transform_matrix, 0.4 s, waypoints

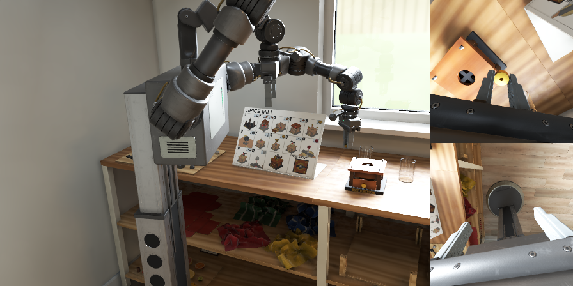R 317 -18 468, 0 0 -100, 0 -100 0, 110. L 595 412 166, -1 -1 -100, -35 94 0, 24. Base. Camera 451 -1261 755, -24 91 -33, 97 23 -6
right matrix: 1.000 0.000 0.000 0.317 0.000 -1.000 -0.001 -0.018 0.000 0.001 -1.000 0.468; gripper: 0.110
left matrix: -0.937 -0.348 -0.010 0.595 -0.348 0.937 -0.006 0.412 0.011 -0.002 -1.000 0.166; gripper: 0.024
base: 0.000 0.000 0.000

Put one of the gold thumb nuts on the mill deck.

right matrix: 1.000 -0.001 -0.001 0.316 -0.001 -1.000 0.000 -0.019 -0.001 0.000 -1.000 0.468
left matrix: -0.859 -0.511 0.001 0.636 -0.511 0.859 0.001 0.420 -0.001 0.001 -1.000 0.161; gripper: 0.000
